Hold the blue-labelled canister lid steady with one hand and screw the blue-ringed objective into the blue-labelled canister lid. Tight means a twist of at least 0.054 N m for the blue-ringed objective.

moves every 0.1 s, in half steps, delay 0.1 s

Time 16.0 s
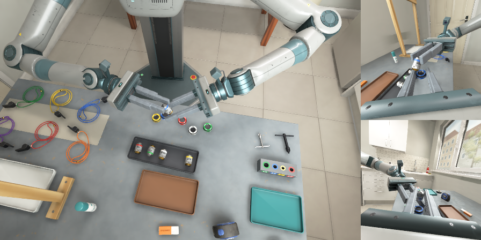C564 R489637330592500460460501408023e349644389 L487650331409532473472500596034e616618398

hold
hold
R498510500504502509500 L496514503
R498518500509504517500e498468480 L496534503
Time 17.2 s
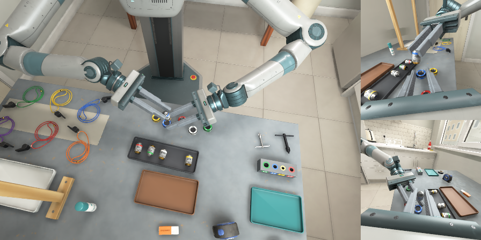C564 R489650330582539459455501411023e351623378 L486670331409533474472500596034e613631400

R496550503518504539500 L500520500
R496554503516504531500
R498556502510502520500
R496552501 L498498502
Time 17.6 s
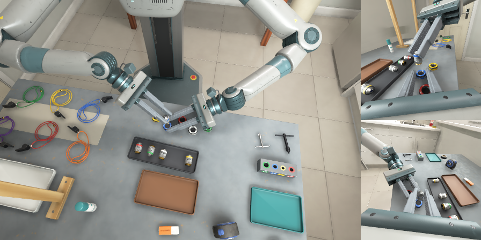C564 R489659330570561462453500412023e358612370 L487675331409533474472500596034e612634401

R498536502
hold
hold
hold
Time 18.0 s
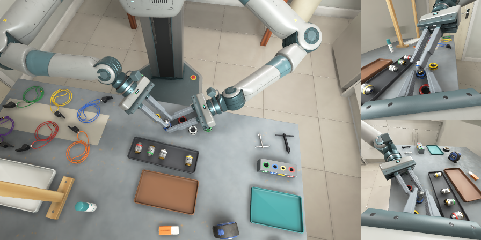C564 R489666330567565464452500412023e361614369 L487675331409533473472500596034e612634401

hold
hold
hold
R500498500
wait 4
R498500502
R499504504
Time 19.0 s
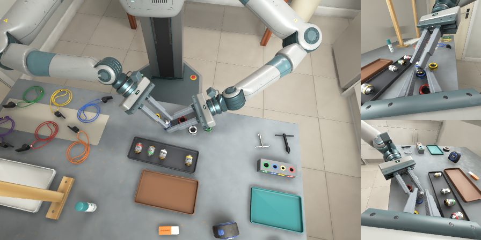C564 R489666330567565464452500412023e361614369 L487675331409533474472500596034e612634401

R499506504
R500508502
R500506502
R498506502
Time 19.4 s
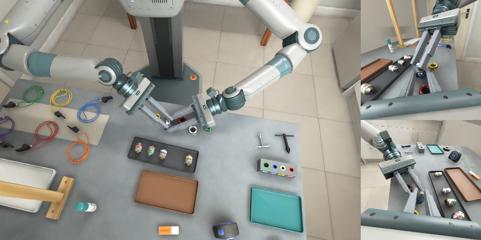C564 R489667330567565464452500412023e361615369 L487675331409533473472500596035e612634401

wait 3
R498500500
R498498500
hold
R498496502
hold
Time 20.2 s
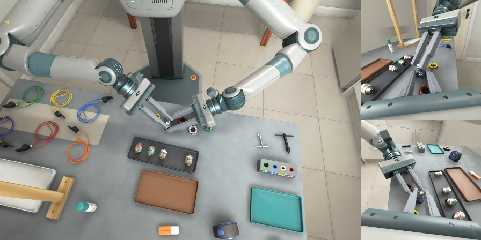C564 R489668330567565464452500412023e361615369 L487675331409533473472500596034e612634401

hold
L498498502
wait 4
R498498500
R498500500
R498502500
hold
hold
R498502502500502500507
hold
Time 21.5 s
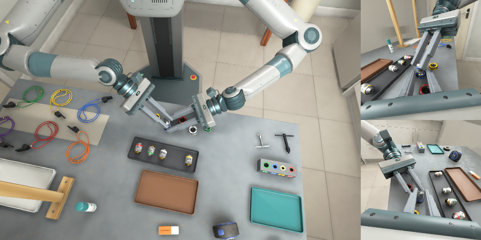C564 R489668330567565464452500412023e361615370 L487675331409533473472500596034e612634401

R500500502
hold
R498498502503500504500
R496498503506500509500
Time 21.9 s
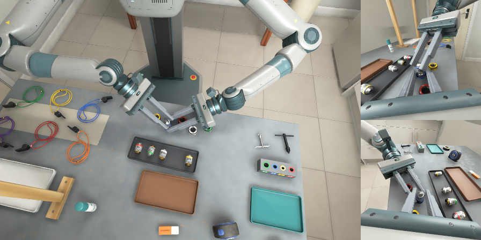C564 R489668330567565463452500412030e361616370 L487675331409533474472500596034e612634401

R497498505510498518500
R495496505513498526500
R495496505517500533500
R491498506519500537500
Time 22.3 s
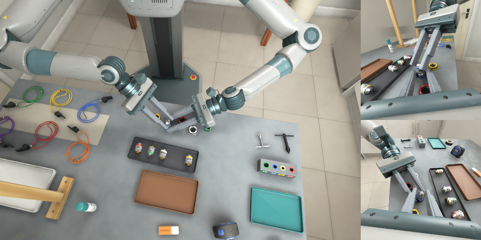C564 R489668330560573468452500412030e365609366 L486675331409533473472500596034e612634401

R493498507520500539500
R493498505520500539500
R495496505520500539500
R494498503522500539500
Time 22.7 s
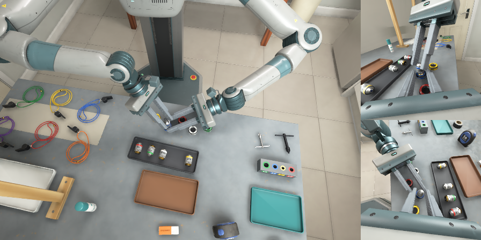C564 R488668331542588477452500412030e375596361 L487675331409533473472500596034e612634401

R494500503522500539500
R496502503522500539500
R499502504520500539500
R499502504519500537500
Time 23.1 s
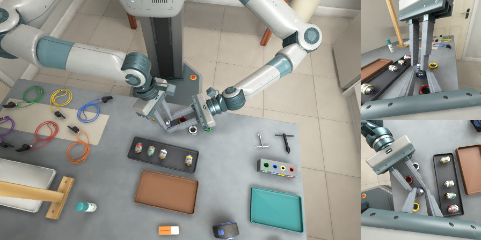C564 R487669331521597489452500412030e390588357 L487675331409533473472500596034e612634401

R499502504517500533500
R498500502514500528500
R498500502510500518500
hold
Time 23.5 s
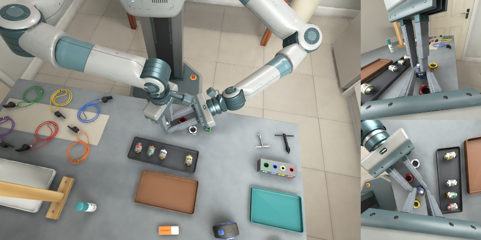C564 R488669331503600498453500412030e404585356 L487675331409533473472500596034e612634401

hold
hold
hold
R496496503498500500491
R494494503498508500500
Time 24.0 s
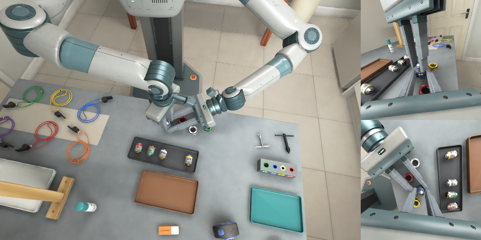C564 R487669331500600500453500412030e407585356 L487675331409533473472500596034e612634401

R494494503498546500500e504486501
R496494503500590500500
R496494503500622500497
R498494502500636500500
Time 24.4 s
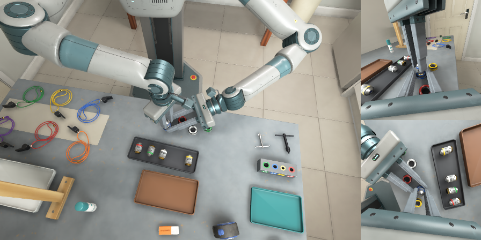C564 R487669331500600499435499424023e407583356 L486675331409532474472500596034e612634401

R496496503500640500500
R498496502502640500500
R499496504502640500500
R499496504500642500500e509482502
